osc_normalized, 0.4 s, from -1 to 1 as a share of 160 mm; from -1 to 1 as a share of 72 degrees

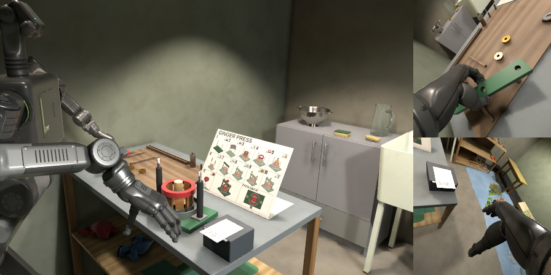R 400 -401 992, 0 0 -100, 99 -17 0, 96, tips 15 -12 123, 21 106 124, 4 106 125, -13 107 122, -28 104 102. L 148 538 869, 0 0 -100, -98 -18 0, 33, tips 15 -23 124, 23 -71 125, 7 -71 125, -10 -40 60, -21 -40 55. Base. Camera 435 -1117 1434, 13 95 -28, 99 -13 1

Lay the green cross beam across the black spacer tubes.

[-0.002, -0.006, -0.001, 0.000, 0.000, 0.000, -1.00, 0.000, 0.000, 0.000, 0.000, 0.000, 0.000, 0.000, 0.000, 0.000, 0.000, 0.000, 0.000, 0.000, 0.000, 0.000, 0.276, -0.321, 0.274, -0.003, 0.001, 0.050, 0.62, 0.000, 0.000, 0.000, 0.000, 0.000, 0.000, 0.000, 0.000, 0.000, 0.000, -0.006, -0.009, -0.002, -0.005, -0.013, 0.000, 0.000, 0.000]
